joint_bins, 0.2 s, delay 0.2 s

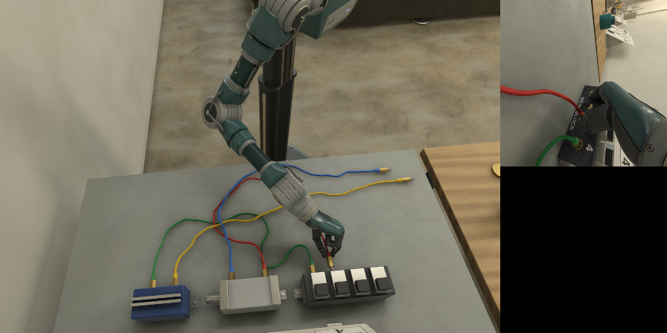R joints -16 34 17 100 -125 40 100, 479 -419 46, 51 -45 -73, 66 75 0, 0, tips 15 37 124, 16 59 125, 6 45 62, -10 43 56, -22 42 51. Torso joints 842. Base. Camera 535 -727 910, -40 35 -85, 70 71 -4

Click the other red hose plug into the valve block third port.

132 130 126 123 131 128 126 0 128 128 128 128 128 128 128 128 128 128 128 128 128 128 128 128 128 128 128
